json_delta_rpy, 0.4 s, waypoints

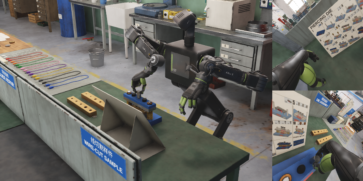R 438 2 172, 3 0 -100, 54 -84 1, 12, tips 14 27 124, 16 63 124, 6 45 62, -11 43 56, -22 42 51. L 438 396 210, 0 0 -100, -100 -1 0, 68, tips 15 -5 124, 24 -88 126, 6 -89 125, -10 -40 66, -21 -39 59. Base. Camera 1504 1343 939, -56 -72 -41, -78 63 -3

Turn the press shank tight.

{"right": {"position": {"x": 0.5, "y": 0.2, "z": 0.0}, "rotation": {"roll": 0.0, "pitch": 0.1, "yaw": 0.0}, "grip": 0.00, "thumb": {"thumb_x": 3.1, "thumb_y": 12.4, "thumb_z": -3.1}, "index": {"index_x": 0.0, "index_y": -5.0, "index_z": -1.0}, "middle": {"middle_x": 0.0, "middle_y": 0.1, "middle_z": 0.0}, "ring": {"ring_x": -0.2, "ring_y": 0.3, "ring_z": -0.1}, "little": {"little_x": 0.6, "little_y": -0.5, "little_z": 0.3}}, "left": {"position": {"x": 0.3, "y": 0.3, "z": -0.4}, "thumb": {"thumb_x": -0.1, "thumb_y": 0.6, "thumb_z": -0.1}, "index": {"index_x": -0.1, "index_y": -0.7, "index_z": -0.1}, "middle": {"middle_x": 0.0, "middle_y": 0.2, "middle_z": 0.0}, "ring": {"ring_x": -0.1, "ring_y": -0.1, "ring_z": -0.4}, "little": {"little_x": -0.1, "little_y": -0.1, "little_z": 0.0}}, "base": {"forward": 0.0, "left": 0.1, "turn_left": 0.0}}
